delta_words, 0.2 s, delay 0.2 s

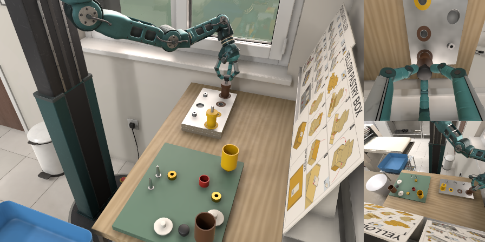R 210 657 1192, 0 100 0, -61 0 80, 31, tips 0 -23 151, 20 12 152, -21 12 152. Base. Camera 810, 0 61 79, 100 1 0

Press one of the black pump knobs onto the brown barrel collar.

R up 3 open 14t500493501i506504500m495503500 B500500500
